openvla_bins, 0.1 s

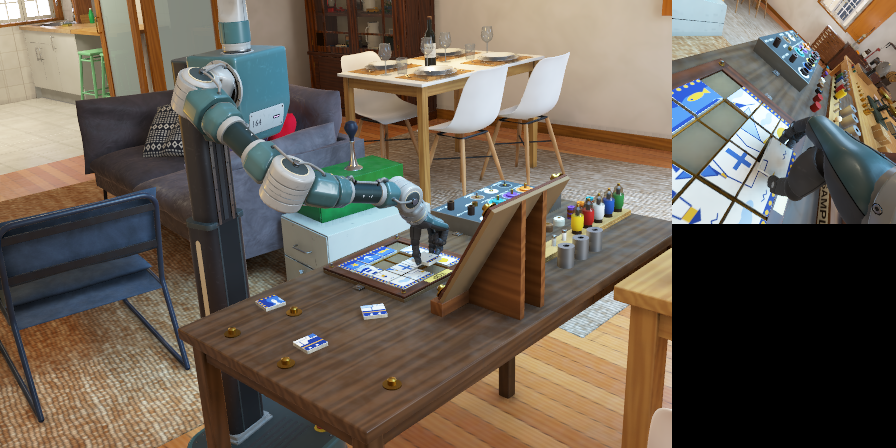R 229 79 1970, 6 94 35, 68 -30 68, 50, tips 15 15 124, 24 80 126, 7 80 125, -10 43 56, -22 42 51. Base. Camera 1605, -7 -94 -34

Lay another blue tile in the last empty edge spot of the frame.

131 132 132 128 130 129 94 128 128 128 128 128 128 128 128 128 128 128 128 128 128 128 128 128 128
